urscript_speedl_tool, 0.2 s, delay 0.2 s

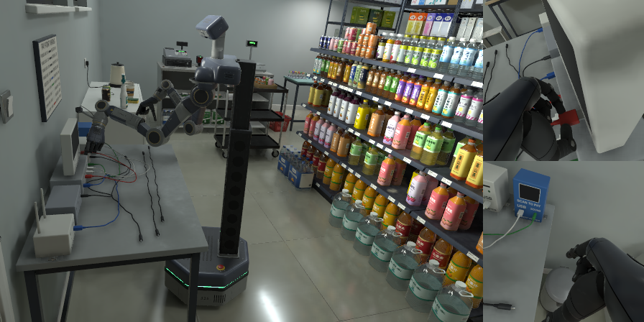R -521 594 2032, 1 94 -34, -100 0 -5, 72, tips 15 -12 123, 15 106 124, 6 44 74, -10 40 66, -21 40 59. L -661 640 1507, -33 93 -14, -37 1 93, 7, tips 18 -31 107, 19 -61 109, 6 -45 62, -10 -43 56, -22 -42 51. Base. Camera 752, 4 37 93, 99 -10 0

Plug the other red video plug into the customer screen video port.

speedl(in_tool([0.000, 0.000, 0.000, 0.00, 0.00, 0.00]), a=5) # right
rq_move(64) # right
set_thumb([0.000, 0.000, 0.000]) # right
set_index([0.000, 0.000, 0.000]) # right
set_middle([0.000, 0.000, 0.000]) # right
set_ring([0.000, 0.000, 0.000]) # right
set_little([0.000, 0.000, 0.000]) # right
speedl(in_tool([0.017, 0.002, 0.005, 0.00, 0.00, 0.00]), a=5) # left
rq_move(255) # left
set_thumb([0.006, -0.022, -0.006]) # left
set_index([-0.001, 0.021, -0.007]) # left
set_middle([0.000, 0.000, 0.000]) # left
set_ring([0.000, 0.000, 0.000]) # left
set_little([0.000, 0.000, 0.000]) # left
set_base([0.000, 0.000, 0.00])
